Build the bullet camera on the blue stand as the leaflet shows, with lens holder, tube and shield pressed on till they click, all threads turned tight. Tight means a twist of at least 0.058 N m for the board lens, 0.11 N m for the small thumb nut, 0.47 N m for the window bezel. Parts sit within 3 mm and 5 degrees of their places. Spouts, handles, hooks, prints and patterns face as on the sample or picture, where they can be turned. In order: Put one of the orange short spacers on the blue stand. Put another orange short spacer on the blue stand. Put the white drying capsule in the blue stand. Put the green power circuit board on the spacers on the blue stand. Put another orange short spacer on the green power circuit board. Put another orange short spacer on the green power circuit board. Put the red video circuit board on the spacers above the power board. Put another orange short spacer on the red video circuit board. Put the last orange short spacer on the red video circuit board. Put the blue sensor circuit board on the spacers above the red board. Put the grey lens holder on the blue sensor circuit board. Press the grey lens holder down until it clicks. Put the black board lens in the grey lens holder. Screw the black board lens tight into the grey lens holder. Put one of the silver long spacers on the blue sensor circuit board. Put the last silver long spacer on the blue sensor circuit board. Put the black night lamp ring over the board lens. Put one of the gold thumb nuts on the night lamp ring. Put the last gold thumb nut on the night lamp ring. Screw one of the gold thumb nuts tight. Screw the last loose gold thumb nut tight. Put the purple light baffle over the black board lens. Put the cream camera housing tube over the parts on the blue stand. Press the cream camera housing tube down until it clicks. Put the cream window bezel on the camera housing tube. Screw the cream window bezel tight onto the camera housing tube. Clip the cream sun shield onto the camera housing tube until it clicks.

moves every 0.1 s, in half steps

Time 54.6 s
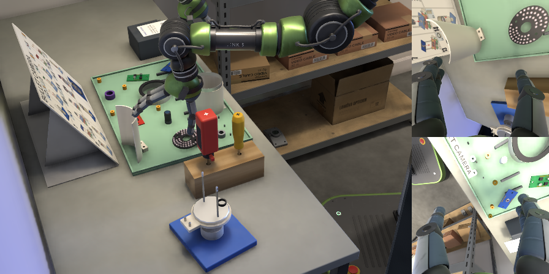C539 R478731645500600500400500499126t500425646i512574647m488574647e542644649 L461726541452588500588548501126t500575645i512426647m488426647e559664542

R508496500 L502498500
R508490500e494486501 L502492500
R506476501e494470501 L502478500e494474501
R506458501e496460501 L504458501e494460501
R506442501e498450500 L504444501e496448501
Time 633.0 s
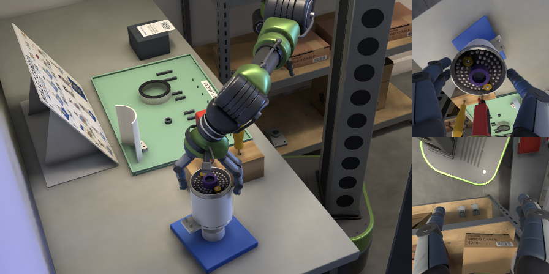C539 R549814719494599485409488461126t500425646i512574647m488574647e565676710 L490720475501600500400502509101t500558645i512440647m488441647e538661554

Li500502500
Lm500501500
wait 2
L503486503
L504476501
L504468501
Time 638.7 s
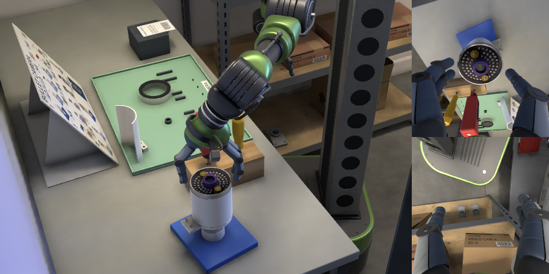C539 R549814719494599485409488461126t500425646i512574647m488574647e565676710 L490713475501600500401501489093t500555646i512446647m488446647e539663557

hold
hold
hold
L501508502
L501518502
L501526502
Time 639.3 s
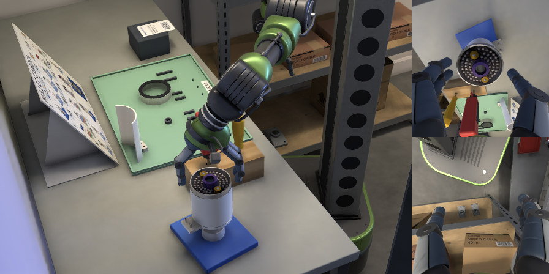C539 R549814719494599485409488461126t500425646i512574647m488574647e565676710 L490715475501600500401501488100t500559646i512442647m488442647e539663557

L501528502
L502528500
L502526500
L503518503
hold
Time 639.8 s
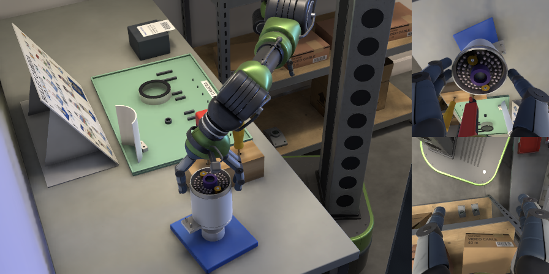C539 R549814719494599485409488461126t500425646i512574647m488574647e565676710 L490720475501600501401501488100t500559646i512442647m488442647e539663557

L503502503
Lt500496500i500504500m500504500
Lt500495500i500505500m500505500
Li500505500
Lt500495500i500505500m500505500
Lt500495500i500505500m500505500
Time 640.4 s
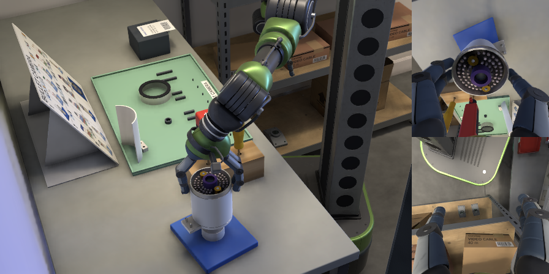C539 R549814719494599485409488461126t500425646i512574647m488574647e565676710 L490720475501600500401501488088t500553646i512448646m488448647e539663557

Lt500495500i500505500m500505500
Lt500501500i500505500m500505500
Lt500493500i500505500m500505500
Lt500479499i500515500m500515500
Lt500465495i500524498m500523498
Lt500464494i500527498m500527498
Lt500464493i500530497m500530497
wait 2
L501500502
L501502502
L501506502
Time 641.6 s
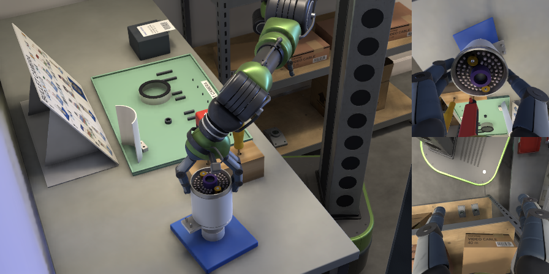C539 R549814719494599485409488461126t500425646i512574647m488574647e565676710 L490721475501600500401501488081t500549645i512450646m488450646e539663557

L501508502
hold
L501508502500500500500
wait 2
L503510503
L503512503
L503516503
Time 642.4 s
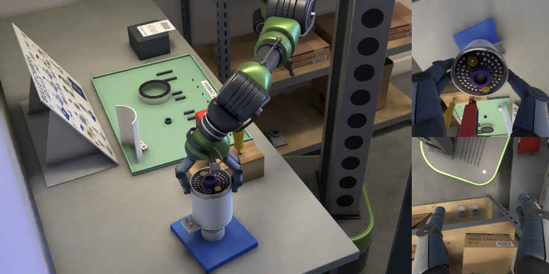C539 R549814719494599485409488461126t500425646i512574647m488574647e565676710 L490721475501600500401501488081t500549645i512450646m488450646e539663557

L503518503
L503520503
L503522503
hold
hold
hold
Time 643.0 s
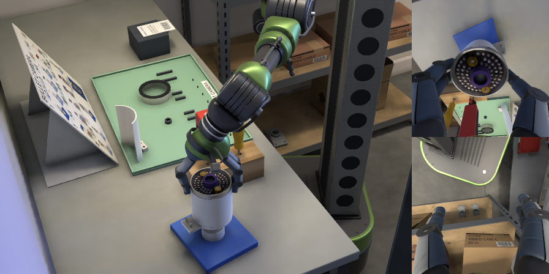C539 R549814719494599485409488461126t500425646i512574647m488574647e565676710 L490721475501600499401501488081t500549644i512450646m488450646e538663557

L501522502502508500500
L501522502502516500500
L501522502502522500500
L503522503502524500500
L503522503502526500500
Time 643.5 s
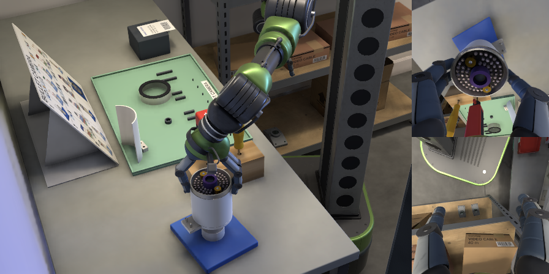C539 R549814719494599485409488461126t500425646i512574647m488574647e565676710 L490721475501600499400501499081t500549644i512450646m488450646e538662555

L503522503502526500500
L503522503502526500500
L503522503502526500500
L503522503502528500500
L501522502502528500500
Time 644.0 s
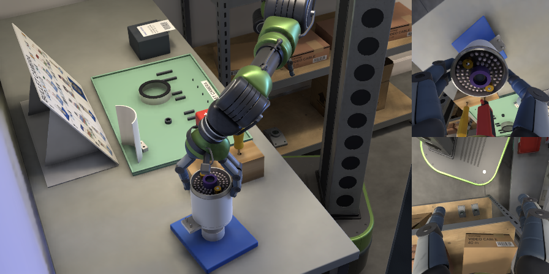C539 R549814719494599485409488461126t500425646i512574647m488574647e565676710 L490721475501600499401501517081t500549644i512450646m488450646e537660552

L501522502502528500500
L501522502502526500500
hold
hold
hold
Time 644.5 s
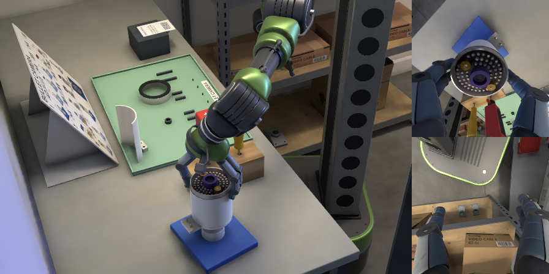C539 R549814719494599485409488461126t500425646i512574647m488574647e565676710 L490721475501600499404501528081t500548644i512450646m488450646e537658550

hold
L503512503
L503504503
L503502503
L503500503
L503500503
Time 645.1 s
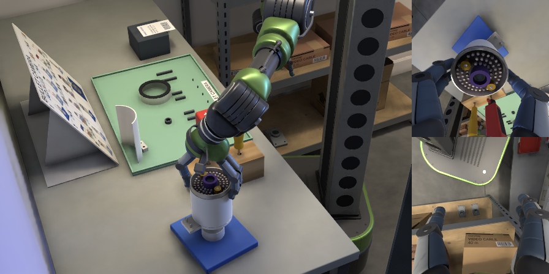C539 R549814719494599485409488461126t500425646i512574647m488574647e565676710 L490721475501600500404501529081t500549644i512450646m488450646e537659550

hold
hold
L501506502t500462493i500532496m500531496
L501512502
L501518502
L503524503
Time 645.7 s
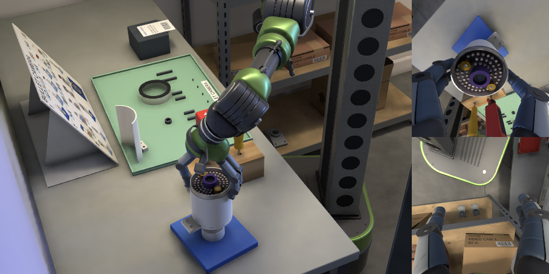C539 R549814719494599485409488461126t500425646i512574647m488574647e565676710 L490721475501600500404501529081t500548644i512450646m488450646e537658550

L503532503
L503536503
L503536503
L503536503
hold
hold
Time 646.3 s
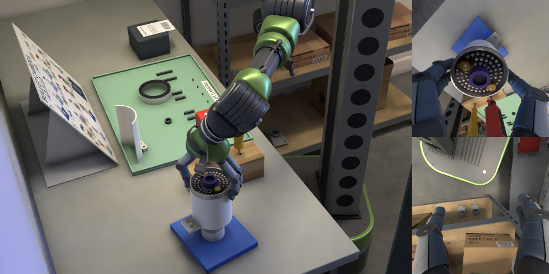C539 R549814720494599484409488461126t500425646i512574647m488574647e565676710 L490722475500600499404501529081t500548644i512451646m488450646e537658550

hold
L503524503
L503516503
L503508503
L503504503
L503500503
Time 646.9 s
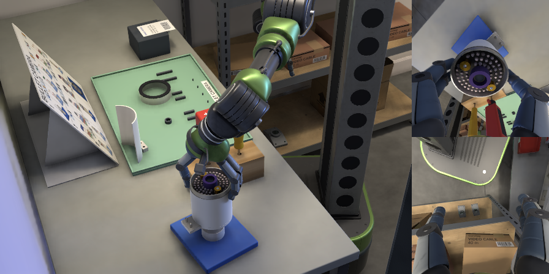C539 R549814719494599485409488461126t500425646i512574647m488574647e565676710 L490721475501600500404501529081t500549644i512451646m488450646e537659550

L503498503
L504498501500500500500
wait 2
L503496503
L503494503
hold
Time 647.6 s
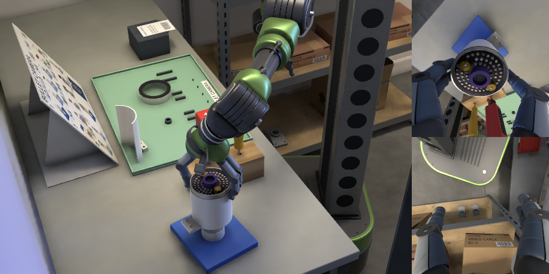C539 R549814719494599485409489461126t500425646i512574647m488574647e565676710 L490721475501600500404501530081t500549644i512451646m488450646e537659550

Lt500461492m500532496
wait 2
L501496502
Lt500470496i500524498m500524498
Lt500490500i500508500m500508500
Lt500501500i500499500m500499500
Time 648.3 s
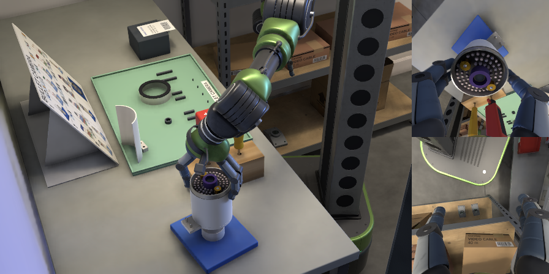C539 R549814719494599485409488461126t500425646i512574647m488574647e565676710 L490721475501600500404501530083t500550645i512450646m488449646e537659551

Lt500502500i500498500m500498500
Lt500503500i500497500m500497500
Lt500503500i500496500m500496500
Lt500510500i500492500m500492500
Lt500507500i500495500m500495500
Lt500505500
Lt500501501
Lt500500501
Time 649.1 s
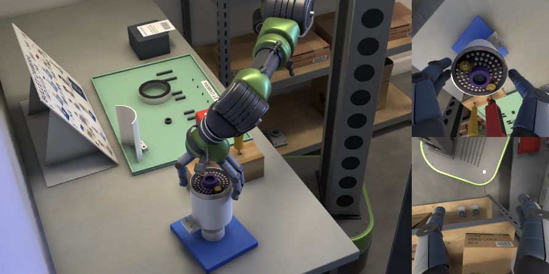C539 R549814719494599485409488461126t500425646i512574647m488574647e565676710 L490721475501600500404501529101t500560645i512442646m488442646e537659551

hold
hold
L501474502
L499448504500502500500
L489424512500506500500
L475414527500512500500t500504500i500496500m500496500
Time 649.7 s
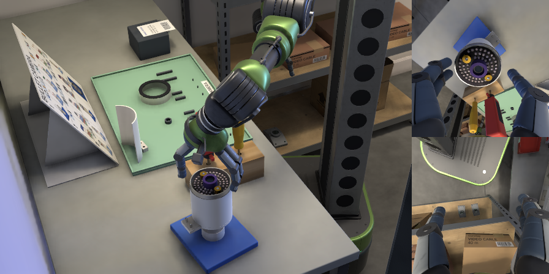C539 R549814719494599485409488461126t500425646i512574647m488574647e565676710 L489713476501600500405501531100t500559646i512442646m488442646e537659551

L450426556500524500500t500505500i500494500m500494500
L429446582500534500500t500505500
L418470604500542500500
L417484616500544500500
L422496623500544500500
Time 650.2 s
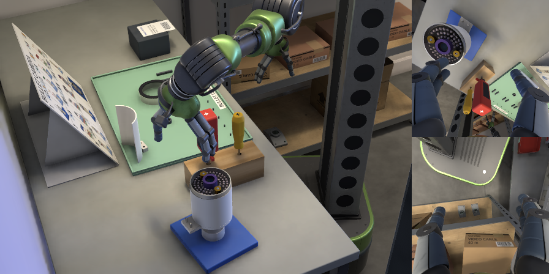C539 R549814719494599485409489461126t500425646i512574647m488574647e565676710 L474705493501600499416501553112t500565646i512436646m488436646e532661557

L429502627502544500500
L437510631502542500500
L442514632502540500500
L448520636500540500500
L452524637500538500500
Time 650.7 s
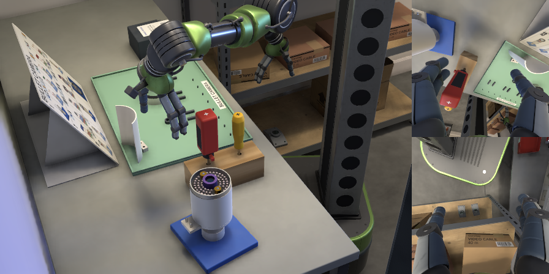C539 R549814719494599485409488461126t500425646i512574647m488574647e565676710 L461707519501600499435502576112t500565646i512436646m488436646e529666569

L457528638502538500500
L460530636502536500500
L466534638502536500500
L470536639502534500500
L474540638500534500500
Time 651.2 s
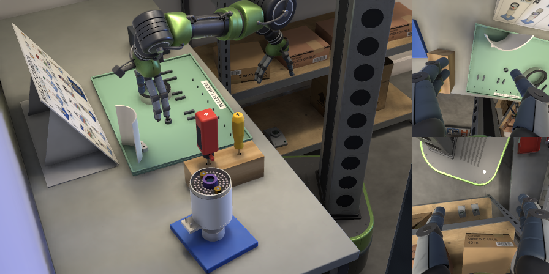C539 R549814719494599485409488461126t500425646i512574647m488574647e565676710 L453714547501600499456501590112t500565646i512436646m488436646e529670581

L476542638500532500500
L480546637500532500500
L483548636501532502500
L485552636501532502500
L487554635502530500500
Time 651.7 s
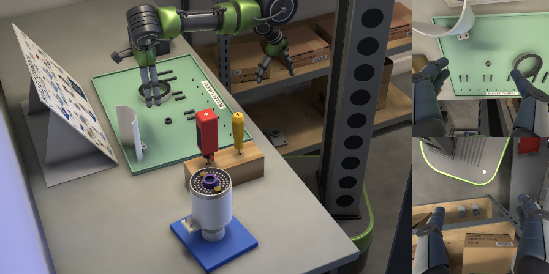C539 R549814719494599485409488461126t500425646i512574647m488574647e565676710 L449724574500600498477502597112t500565646i512436646m488436646e532673591

L489558633502530500500
L492560632502530500500
L494562632502530500500
L496564631502530500500
L498566625502528500500
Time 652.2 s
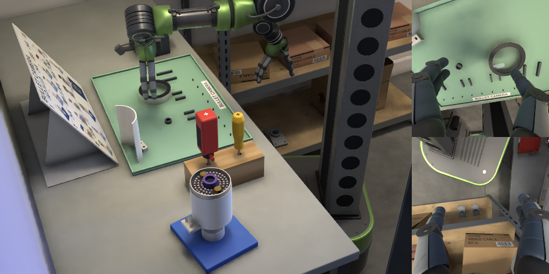C539 R549814719494599485409488461126t500425646i512574647m488574647e565676710 L447737601501600499498501600112t500565646i512436646m488436646e532673598

L498566615501526502500
L499558592500520502500
L501546566500516502500
L502528537
L502514517
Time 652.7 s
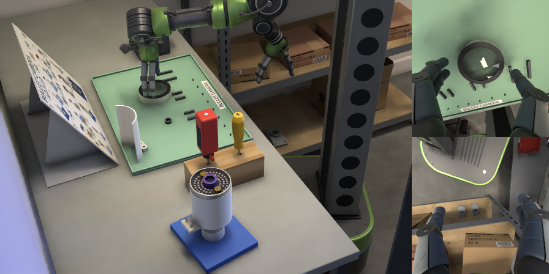C539 R549814719494599485409488461126t500425646i512574647m488574647e565676710 L446747617500600498510502599112t500565646i512436646m488436646e529673602

hold
hold
hold
hold
hold
L502500499
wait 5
